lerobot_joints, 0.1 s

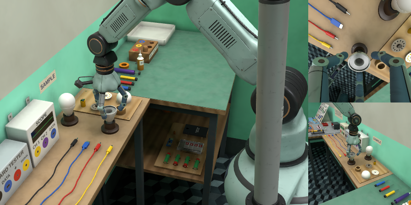R joints -5 36 93 -1 44 75, 526 48 86, 0 0 -100, 36 -93 0, 65, tips 0 -40 146, 35 20 147, -35 21 147. Torso joints 286. Camera -241 869 828, 48 -69 -54, -82 -57 0
{"j1.pos": -5.0, "j2.pos": 35.9, "j3.pos": 92.8, "j4.pos": -1.0, "j5.pos": 44.3, "j6.pos": 74.9, "grip.pos": 46, "thumb_x.pos": 0.0, "thumb_y.pos": -40.2, "thumb_z.pos": 146.4, "index_x.pos": 35.1, "index_y.pos": 19.9, "index_z.pos": 146.5, "middle_x.pos": -35.2, "middle_y.pos": 20.5, "middle_z.pos": 146.6, "t1.pos": 285.8}

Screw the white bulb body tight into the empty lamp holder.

{"j1.pos": -5.1, "j2.pos": 35.9, "j3.pos": 92.9, "j4.pos": -1.2, "j5.pos": 44.2, "j6.pos": 47.6, "grip.pos": 46, "thumb_x.pos": 0.0, "thumb_y.pos": -41.1, "thumb_z.pos": 146.4, "index_x.pos": 35.8, "index_y.pos": 20.1, "index_z.pos": 146.5, "middle_x.pos": -35.8, "middle_y.pos": 20.5, "middle_z.pos": 146.6, "t1.pos": 285.8}
